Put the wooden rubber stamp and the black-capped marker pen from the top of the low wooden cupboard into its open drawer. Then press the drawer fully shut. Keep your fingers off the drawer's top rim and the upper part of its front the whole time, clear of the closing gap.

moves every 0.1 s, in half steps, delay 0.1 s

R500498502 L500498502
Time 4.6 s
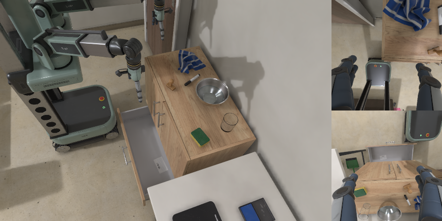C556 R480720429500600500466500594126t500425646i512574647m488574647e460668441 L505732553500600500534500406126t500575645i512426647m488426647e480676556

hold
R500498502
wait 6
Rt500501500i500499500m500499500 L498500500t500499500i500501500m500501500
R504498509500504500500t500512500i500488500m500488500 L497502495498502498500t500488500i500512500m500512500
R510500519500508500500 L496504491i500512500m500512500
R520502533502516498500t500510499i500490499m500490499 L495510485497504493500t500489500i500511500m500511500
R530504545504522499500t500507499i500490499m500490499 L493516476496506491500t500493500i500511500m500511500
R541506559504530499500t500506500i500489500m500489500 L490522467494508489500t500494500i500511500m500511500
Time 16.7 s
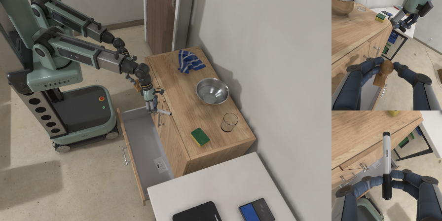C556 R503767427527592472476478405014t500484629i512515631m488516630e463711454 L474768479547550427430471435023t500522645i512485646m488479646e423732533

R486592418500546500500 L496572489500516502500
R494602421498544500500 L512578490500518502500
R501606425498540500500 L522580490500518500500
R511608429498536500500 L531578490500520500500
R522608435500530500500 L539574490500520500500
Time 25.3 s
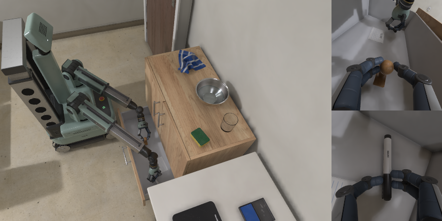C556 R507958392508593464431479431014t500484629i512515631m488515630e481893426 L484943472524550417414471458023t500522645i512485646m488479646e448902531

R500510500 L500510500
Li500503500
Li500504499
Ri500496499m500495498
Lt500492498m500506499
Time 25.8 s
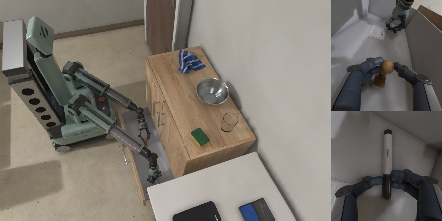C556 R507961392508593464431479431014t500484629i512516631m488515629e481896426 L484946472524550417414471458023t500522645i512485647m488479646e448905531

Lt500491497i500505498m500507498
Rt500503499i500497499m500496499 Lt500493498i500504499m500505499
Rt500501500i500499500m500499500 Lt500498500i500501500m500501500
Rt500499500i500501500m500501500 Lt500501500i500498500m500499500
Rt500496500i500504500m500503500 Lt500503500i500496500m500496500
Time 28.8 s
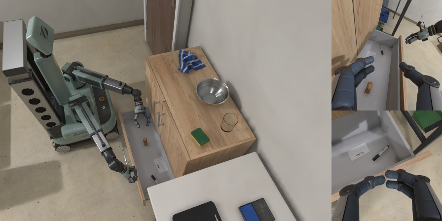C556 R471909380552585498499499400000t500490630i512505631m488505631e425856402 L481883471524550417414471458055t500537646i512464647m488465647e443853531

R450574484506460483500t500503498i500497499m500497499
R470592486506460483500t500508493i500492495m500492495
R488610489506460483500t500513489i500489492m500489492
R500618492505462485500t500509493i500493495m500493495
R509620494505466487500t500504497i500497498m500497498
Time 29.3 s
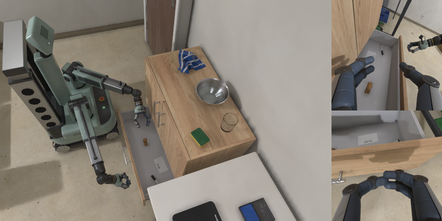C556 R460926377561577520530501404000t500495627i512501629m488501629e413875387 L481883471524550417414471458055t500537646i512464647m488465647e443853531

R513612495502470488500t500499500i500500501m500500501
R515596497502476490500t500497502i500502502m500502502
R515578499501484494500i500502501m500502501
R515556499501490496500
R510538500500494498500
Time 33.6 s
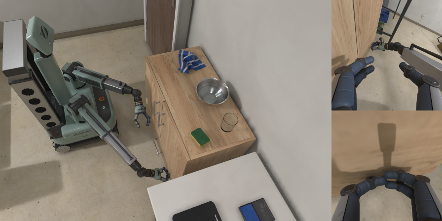C556 R533954400584553511513500401000t500490628i512506629m488505630e465912408 L482883471524550417414471457055t500537646i512464647m488465647e443853531

R409470467t500487501m500516501
R410468469t500493500 L500498502
R426474474m500504500
R447480481
R471488490t500501500i500499500
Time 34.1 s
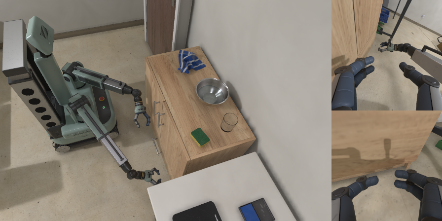C556 R515949393584553511513500401031t500475629i512523631m488522631e449907404 L481883471524550417414471458055t500537646i512464647m488465647e443853531

Ri500499500 L500498500
hold
hold
hold
hold
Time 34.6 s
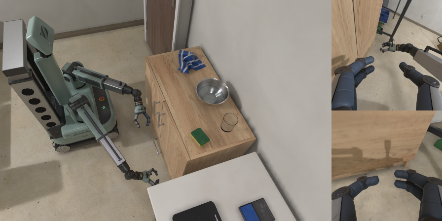C556 R513948392584553511513500401029t500476629i512523631m488523631e446906403 L481883471524550417414471458055t500537646i512464647m488465647e443853531

hold
hold
hold
hold
hold
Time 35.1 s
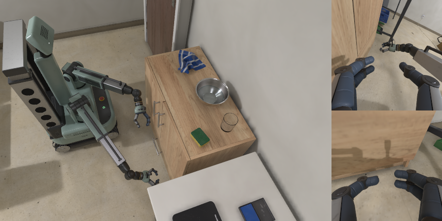C556 R513948392584553511513500401029t500476629i512523631m488523631e446906403 L481883471524550417414471458055t500537646i512464647m488465647e443853531

done
